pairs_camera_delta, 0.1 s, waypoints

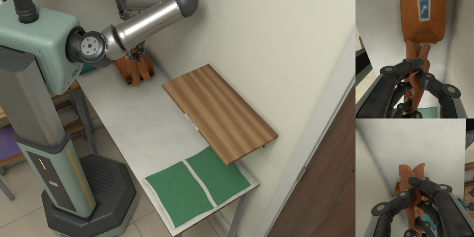R -193 -290 1632, -2 58 82, -93 28 -23, 2, tips 0 -6 144, 23 -3 144, 0 14 148, -23 3 146. L -230 -365 1693, 2 66 75, 92 -30 24, 5, tips 0 9 144, 23 6 144, 0 -13 147, -23 -3 146. Base. Camera 2130, 1 -62 -78

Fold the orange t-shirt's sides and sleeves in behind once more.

R: position x=+7 y=-3 z=+3 rotation rx=+0.2 ry=-3.4 rz=-6.1 grip=-2 thumb thumb_x=+0 thumb_y=+11 thumb_z=-6 index index_x=+0 index_y=+0 index_z=+0 middle middle_x=+0 middle_y=-11 middle_z=-3 ring ring_x=+0 ring_y=-4 ring_z=-2 | L: position x=-4 y=+3 z=-2 rotation rx=+0.0 ry=-3.7 rz=-6.1 grip=-5 thumb thumb_x=+0 thumb_y=-9 thumb_z=-5 index index_x=+0 index_y=+1 index_z=+0 middle middle_x=+0 middle_y=+7 middle_z=-3 ring ring_x=+0 ring_y=+5 ring_z=-2 | base forward=+0 left=+0 turn_left=+0.0
